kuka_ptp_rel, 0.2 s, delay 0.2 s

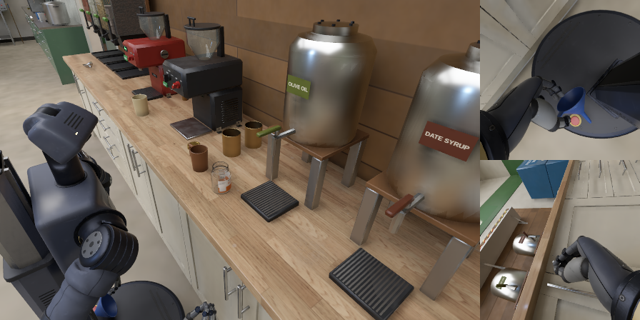R joints -56 12 6 117 44 67 91, 234 -373 782, 71 16 68, 27 -96 -6, 0, tips 14 41 123, 21 51 126, 4 50 125, -12 51 122, -28 53 109. L joints 20 44 -125 113 -15 -58 106, -5 150 406, -53 1 -85, -80 32 51, 44, tips 15 -17 124, 23 -76 125, 6 -76 126, -10 -40 66, -21 -39 60. Torso joints 504. Camera 67 -764 1557, 49 67 -55, 81 -59 0

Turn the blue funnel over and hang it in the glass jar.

L: PTP_REL {A1 -1.47, A2 -0.90, A3 0.42, A4 -2.66, A5 -1.03, A6 1.14, A7 0.88}
L: GRIP(33.2)
L: SET_thumb({thumb_x 0.0, thumb_y -1.0, thumb_z 0.0})
L: SET_index({index_x 0.0, index_y 1.0, index_z 0.0})
L: SET_middle({middle_x 0.0, middle_y 0.9, middle_z 0.0})
